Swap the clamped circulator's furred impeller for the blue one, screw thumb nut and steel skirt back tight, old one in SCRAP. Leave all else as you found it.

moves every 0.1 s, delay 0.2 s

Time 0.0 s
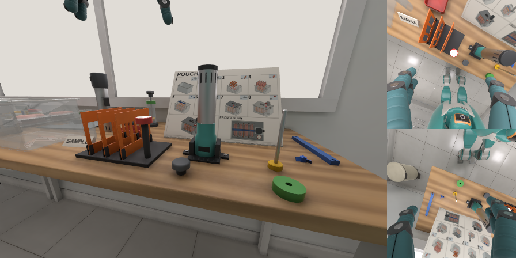C515 R556458302500600500402500482126t500425646i512574647m488574647e612414254 L470466320500600500599500517126t500575645i512426647m488426647e413420274

hold
B504502494
B513505479
B523509461
B530512450
B530512449
B524510459
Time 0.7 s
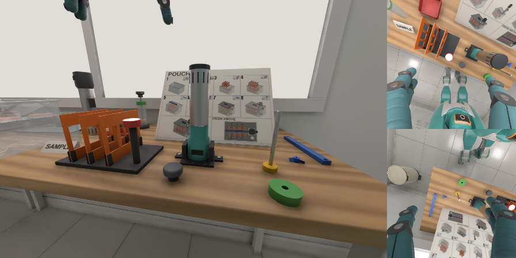C515 R556458301500600500402500482126t500425646i512574647m488574647e612414255 L470466320500600500599500517126t500575645i512426647m488426647e412420271

B513505478
hold
hold
hold
hold
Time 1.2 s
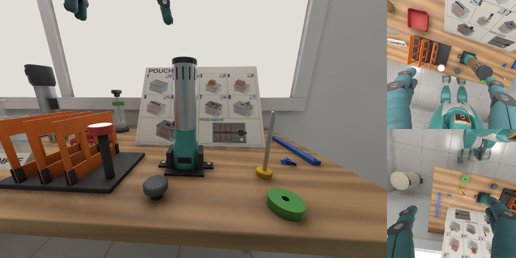C515 R556458302500600500402500482126t500425646i512574647m488574647e612414254 L470466320500600500599500517126t500575645i512426647m488426647e413420274

hold
hold
hold
hold
hold
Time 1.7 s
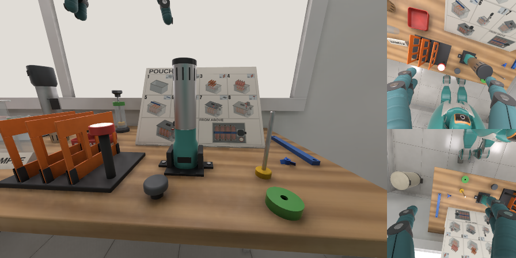C515 R556458301501600500402500482126t500425646i512574647m488574647e612414254 L470466320500600500599500517126t500575645i512426647m488426647e413420274

Rt500506500i500494500m500494500 L493500503
Rt500512500i500488500m500488500 L485500507
L471500514
Rt500510499i500490499m500490499 L459500519
Rt500507500i500490500m500490500 L453501522
Rt500506500i500496500m500496500 L454500521
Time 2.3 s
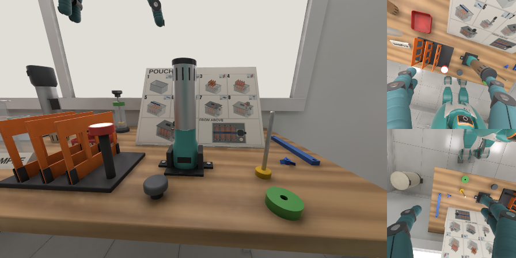C515 R556458301500600500402500482111t500435646i512563647m488563647e612414254 L463466323500600500599500517126t500575645i512426647m488426647e410422273

Rt500505500i500495500m500495500 L466500516500500500500
Rt500499500i500497500m500497500 L479500509
Rt500512501i500485500m500485500 L490500504
Rt500502500i500498500m500498500
Rt500506500i500495500m500495500
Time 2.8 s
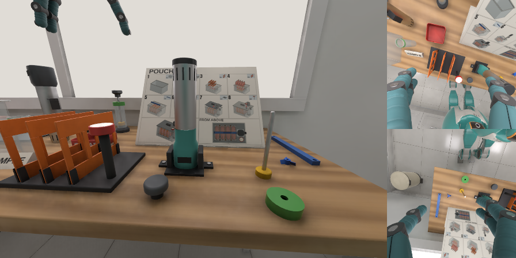C515 R556458302500600500402500482094t500443646i512555647m488555647e612414254 L444466332500600500599500517126t500575645i512426647m488426647e403426272

Rt500497499i500506500m500506500 L501500500
hold
hold
hold
R502500501
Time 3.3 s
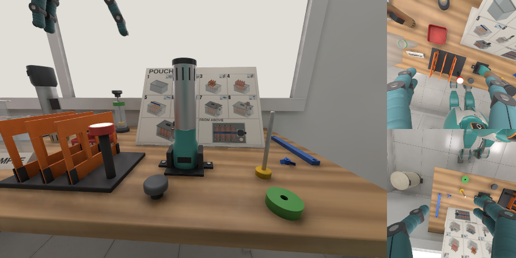C515 R556458302500600500402500482087t500447646i512551647m488551647e612414254 L443466332500600500599500517126t500575645i512426647m488426647e403426272

R505499502501499501500
R508499503502498503500e508506497
R510499504502497504500e510507496
R513498505502496504500e512510496
R515499507503495505500e515513497
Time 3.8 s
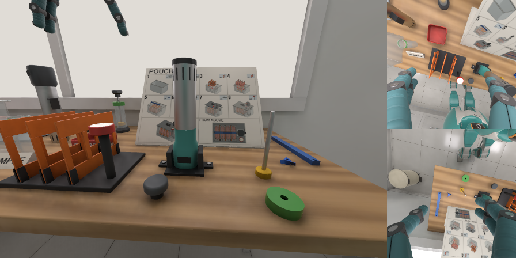C515 R558458303498600502402498480090t500446646i512553647m488553647e614416254 L443466332500600500599500517126t500575645i512426647m488426647e403426272

R516501508504494506500e517517497
R517502509504493506500e518519498
R517504510504491506500e518523501
R516505512504489507500e518525503
R513509513504487507500e517528507
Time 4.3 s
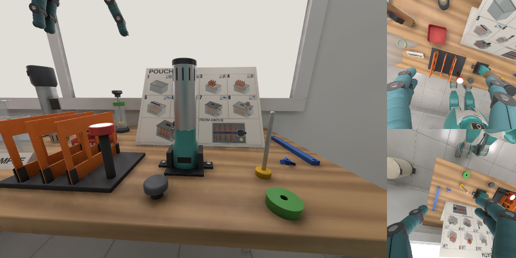C515 R566458307487599507405489469090t500446646i512553647m488553647e622424252 L443466332500600500599500517126t500575645i512426647m488426647e403426272

R509511514505486507500e515529510
R505513515505484507500e512531514
R499514516506482506500e508531519
R493516517506480505500e504529523
R487516518506478505500e500527527
